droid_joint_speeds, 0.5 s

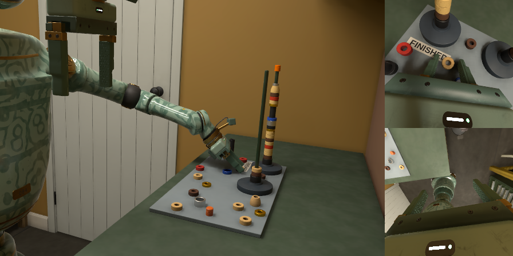R joints 139 37 -103 93 -101 125 -169, 462 -192 360, 0 0 -100, 0 -100 0, 110. L joints 52 63 -54 85 54 -47 -125, 625 480 28, 72 12 -68, 17 -99 0, 46. Torso joints 302. Base. Camera 764 -660 428, -26 94 -24, 96 28 6

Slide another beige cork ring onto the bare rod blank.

[0.00, 0.00, 0.00, 0.00, 0.00, 0.00, 0.00, 0.00, 0.01, 0.00, 0.00, 0.00, 0.01, -0.01, 0.00, 0.85, 0.000, 0.000, 0.000, 0.000]
